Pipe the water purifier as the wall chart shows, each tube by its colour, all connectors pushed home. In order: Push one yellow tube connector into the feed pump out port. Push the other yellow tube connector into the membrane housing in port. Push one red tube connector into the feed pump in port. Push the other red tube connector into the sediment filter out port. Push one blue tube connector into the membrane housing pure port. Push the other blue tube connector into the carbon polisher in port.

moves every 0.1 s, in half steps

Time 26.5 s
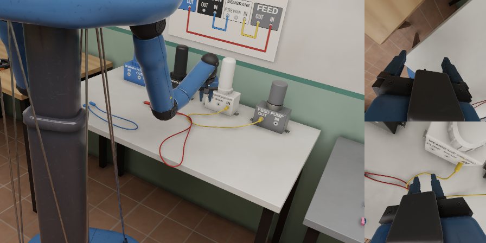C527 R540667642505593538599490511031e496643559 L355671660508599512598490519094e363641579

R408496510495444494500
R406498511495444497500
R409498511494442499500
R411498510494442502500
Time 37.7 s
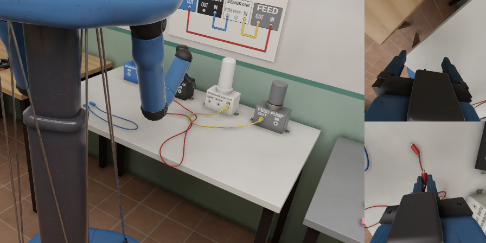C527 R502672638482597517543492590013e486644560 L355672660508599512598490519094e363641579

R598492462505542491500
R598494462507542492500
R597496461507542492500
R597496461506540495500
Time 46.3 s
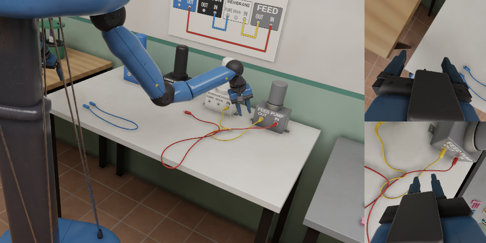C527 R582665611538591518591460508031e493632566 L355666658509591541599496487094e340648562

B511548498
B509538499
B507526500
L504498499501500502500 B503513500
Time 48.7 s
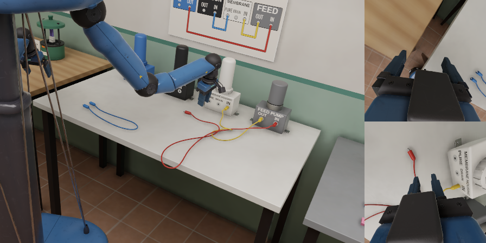C527 R538671638492596526560484579031e476629579 L341665663508590542599497487094e322648568

R449528523490456539500
R458528515492462537500
R470526511496474527500
R482524507499490511500
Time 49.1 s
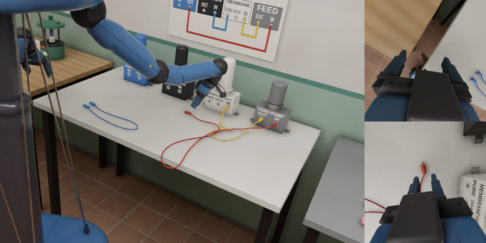C527 R530677641464592516540500591031e485618587 L341666663508590542599497487094e322648568

R490516503500498503500
hold
R499500498
hold
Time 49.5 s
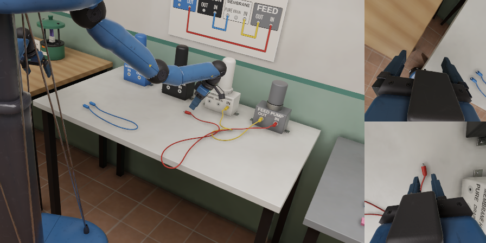C527 R529678642464592516540500592031e484618588 L341665663508590542599497487094e322648568

hold
R498506501
R491516502500498500500
R484530503500496500500
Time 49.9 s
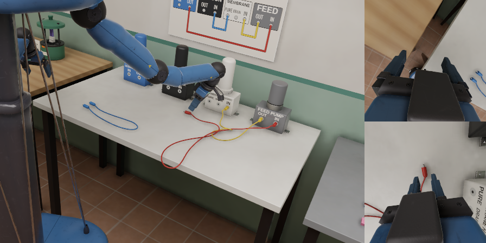C527 R528681642464592515539500592031e484618588 L341665663508590542599497487094e322648568

R481540505500496500500
R482536507
R488524504
R496512501
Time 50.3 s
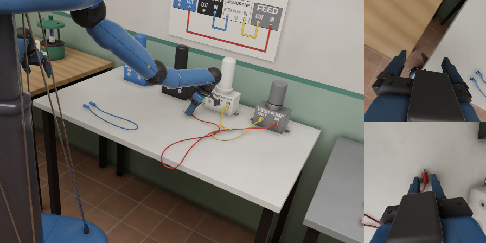C527 R525688643463592515538500592031e483619588 L341666663508591542599497487094e322648568

hold
hold
R500500500500500500469
hold
hold
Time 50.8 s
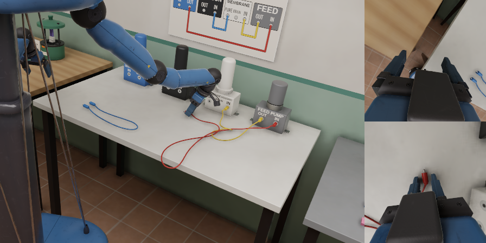C527 R525688643463592515538500592031e483619589 L341665663508590542599497487094e322648568

hold
hold
hold
hold
hold
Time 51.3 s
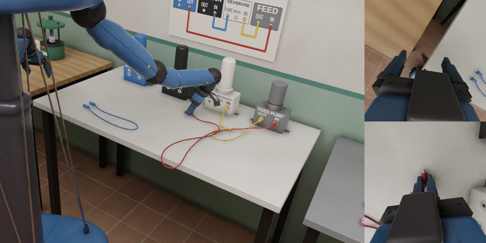C527 R525688643463592515538500592014e483619589 L341665663508590542599497487094e322648568

R497482500
R493464503502502499500
R478448518502516496500
R463440530499530493500
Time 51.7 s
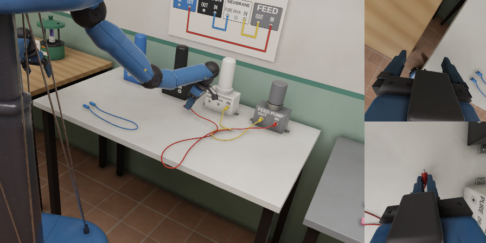C527 R523681645466592517543499590014e479624587 L341665663508591542599497487094e322648568

R443446538501538492500
R427458546504544492500
R418472551503546495500
R413482552502548496500
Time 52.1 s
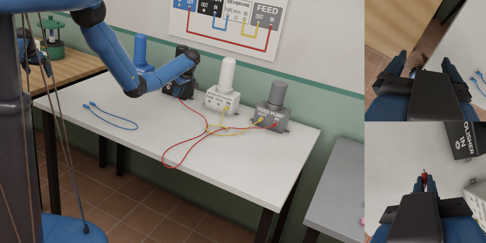C527 R506671656481594528572494569014e464634584 L341665663508591542599497487094e322648568

R413488552503548497500
R413492552506546498500
R412494550504546499500
R412496550504546502500
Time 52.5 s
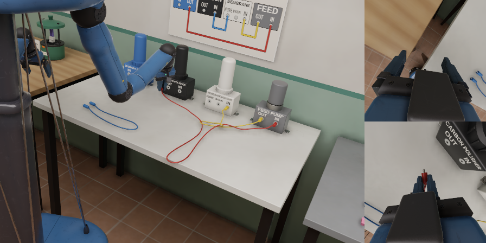C527 R487670667494593535592491539014e450640582 L341665663508591542599497487094e322648568

R415498550504546502500
R415502550504546502500
R413504552505546503500
R416504552504544505500
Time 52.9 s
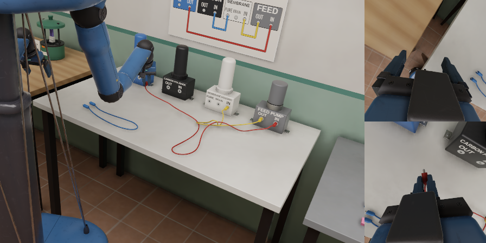C527 R470670677505592538599491509014e441641583 L341665663508590542599497487094e322648568

R419506555505544506500
R419510559505546506500
R426516564502546506500
R438520573502544506500
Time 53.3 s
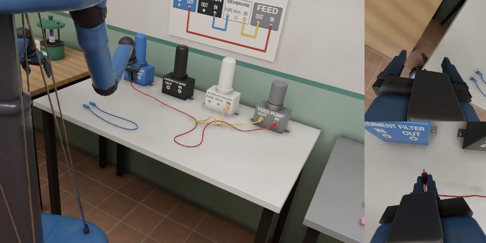C527 R452673690514592537596496474014e434638591 L341665663508590542599497487094e322648568

R463524576503540507500
R493528575502536506500
R511522558501524504500
R514510537
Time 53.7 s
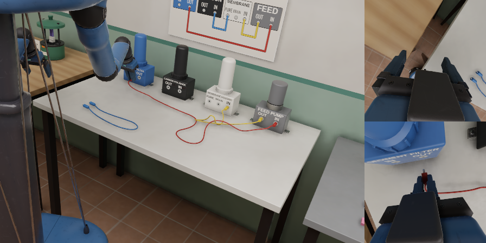C527 R449679707520592534587499450014e432629606 L341666663508591542599497487094e322648568

R512502518501502502500
R507498505
hold
hold
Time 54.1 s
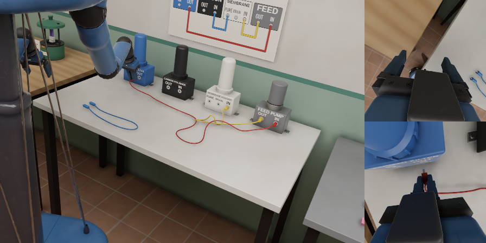C527 R450679708520592534586500450014e432627608 L341665663508590542599497487094e322648568

hold
R507502505
R514502512
R515500516
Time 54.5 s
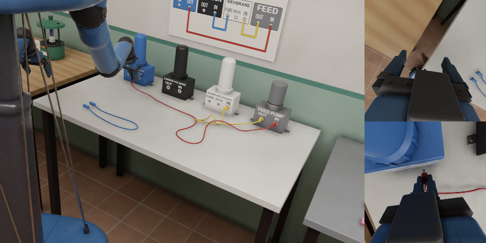C527 R452679710520592534586500450014e433626610 L341665663508590542599497487094e322648568

R513500516
R510500515
R510498515
R512498518
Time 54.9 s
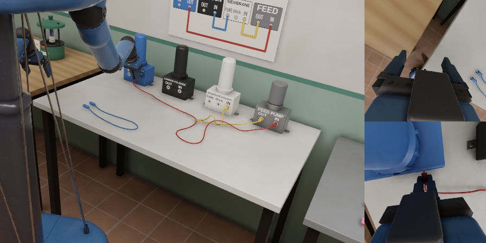C527 R453679712519592533587500450013e434622613 L341665663508590542599497487094e322648568

R512498518
R513498520
R513498520
R510498515
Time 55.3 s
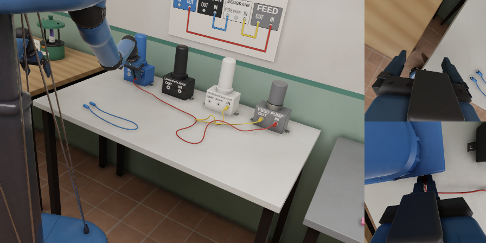C527 R454679713519593532587500450013e435620615 L341665662508590542599497487094e322648568

hold
hold
hold
R505500506
R499500498
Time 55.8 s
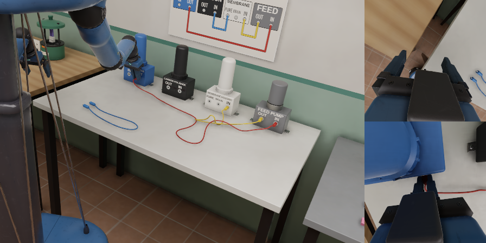C527 R454679713519593532587500450013e435620615 L341665663508590542599497487094e322648568

R497500497
hold
hold
hold
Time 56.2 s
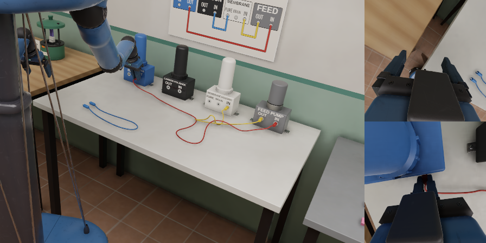C527 R454679713520592534586500450013e435622614 L341665663508590542599497487094e322648569

hold
R500500497500502500518
hold
R500500500500500500500
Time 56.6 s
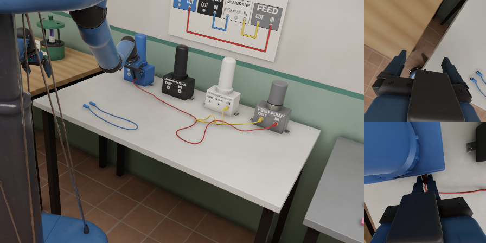C527 R454679713520592534586500449023e434622614 L341666663508591542599497487094e322648568

hold
R501498502
R502496499
R498484494
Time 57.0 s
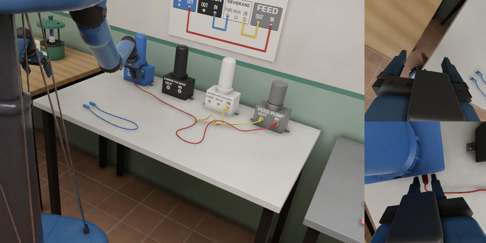C527 R454679713520592534586500449031e434622614 L341666663508591542599497487094e322648568

R490472485500498500500
R477460462500482500500
R464458436499466498500
R457468421499458498500
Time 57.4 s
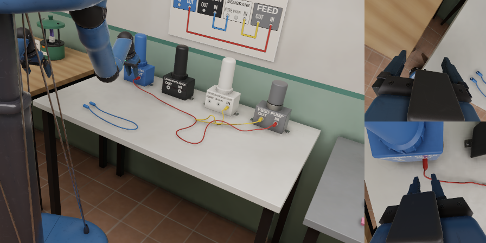C527 R448670703514592537594499465031e433630605 L341666663508591542599497487094e322648568

R455480415499456498500
R453488412499454498500
R453492412499454498500
R456494413499454498500
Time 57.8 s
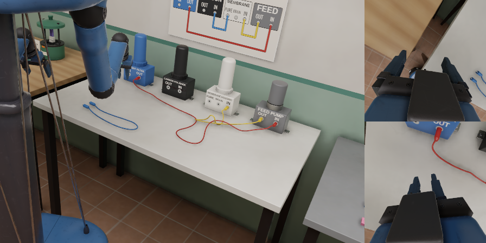C527 R438667684503592540600498498031e431640588 L341666663508591542599497487094e322648568

R456496410499454498500
R456496410499454498500
R454498411496452498500
R453500409496452498500
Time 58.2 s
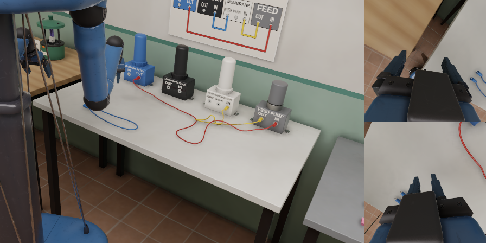C527 R429667664491592537594496533031e430646572 L341665663508590542599497487094e322648568

R455500408497454500500
R455502408498454501500
R453506409498452501500
R451512411497452503500
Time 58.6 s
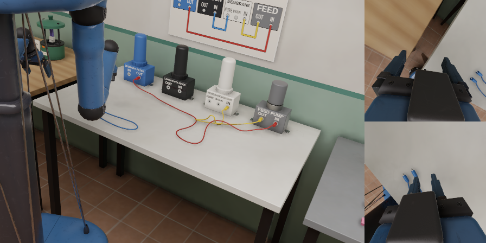C527 R419667644479593531577497564031e428648556 L341665663508590542599497487094e322648568

R450520415495454504500
R452536436497458505500
R457550460498464504500
R471544483500478503500
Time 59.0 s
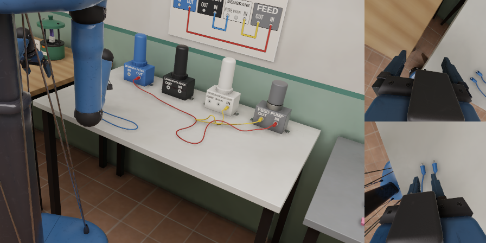C527 R409676632469593521555500583031e428648545 L341665663508590542599497487094e322648568

R485530497
R496514501
hold
R500500500
hold
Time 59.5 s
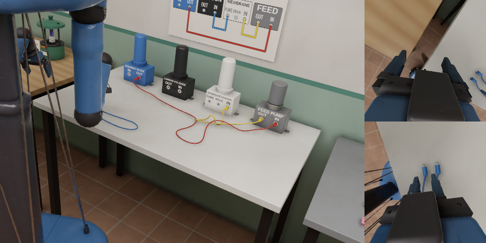C527 R408679632468592521554500584031e428648543 L341665663508590542599497487094e322648568

hold
hold
R496510501500502500500
R493522503500506500500
R488534507500508500500
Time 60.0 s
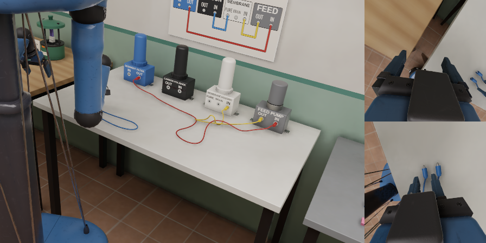C527 R407681632468592522556500583031e428648543 L341666663508590542599497487094e322648568

R486538508500506500500
R488532507
R494520505500502500500
R497508503
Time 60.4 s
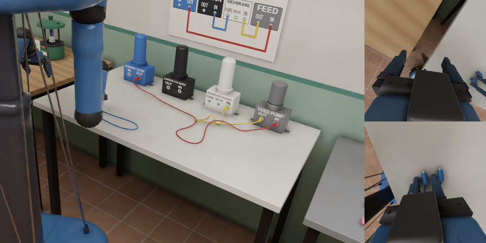C527 R404688634469592522559500581031e429648542 L341666663508590542599497487094e322648568

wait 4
R500500500500500500469
hold
hold
hold
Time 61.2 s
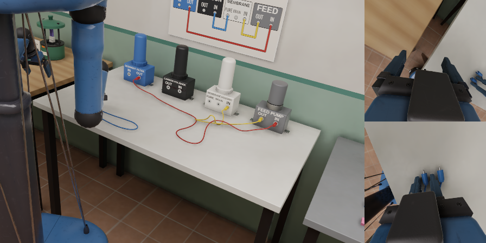C527 R404688634469592523559500581019e429648542 L341665663508590542599497487094e322648568

hold
hold
hold
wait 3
R504482499
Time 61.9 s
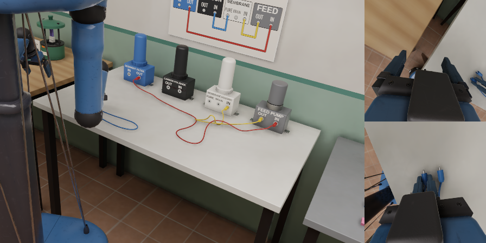C527 R404688634469592522559500581014e429648542 L341666663508590542599497487094e322648568

R513462500500502500500
R539446504500512497500
R567438507501524494500
R590448507499532493500
